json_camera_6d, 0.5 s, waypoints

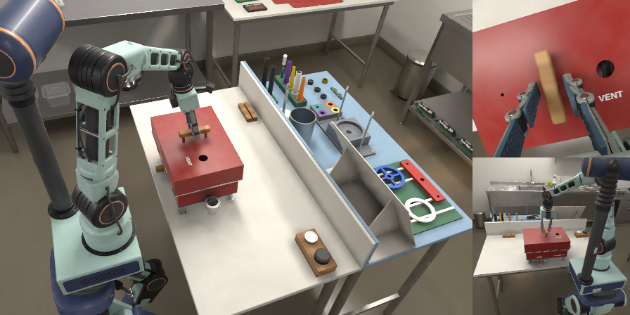R -144 -95 1358, 10 66 74, 37 67 -65, 40. Base. Camera 1940, 6 -71 -70
{"arm": {"position": [-0.144, -0.095, 1.358], "rotation": [0.924, -0.338, 0.176, 0.368, 0.669, -0.646], "gripper": 0.040}, "base": [0.000, 0.000, 0.000]}

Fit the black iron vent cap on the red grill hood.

{"arm": {"position": [-0.141, -0.108, 1.343], "rotation": [0.923, -0.341, 0.179, 0.372, 0.668, -0.645], "gripper": 0.040}, "base": [0.000, 0.000, 0.000]}
